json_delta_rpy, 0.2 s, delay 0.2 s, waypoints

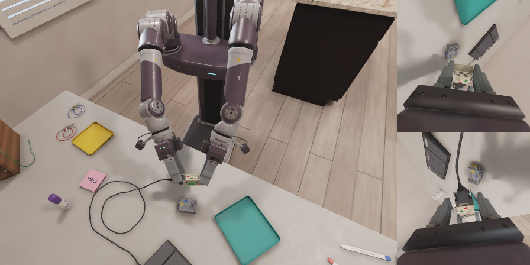R 677 134 141, 49 52 -70, -70 -25 -67, 59. L 655 216 134, 70 -15 -70, 71 25 66, 44. Camera 924 326 750, -56 -25 -79, -35 94 -5

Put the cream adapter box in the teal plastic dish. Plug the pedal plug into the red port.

{"right": {"position": {"x": -16.5, "y": -27.2, "z": 25.0}, "rotation": {"roll": 0.0, "pitch": -0.2, "yaw": 0.0}}, "left": {"position": {"x": 1.1, "y": 11.4, "z": -5.0}, "rotation": {"roll": -1.3, "pitch": -1.3, "yaw": 6.3}, "grip": 0.36}}
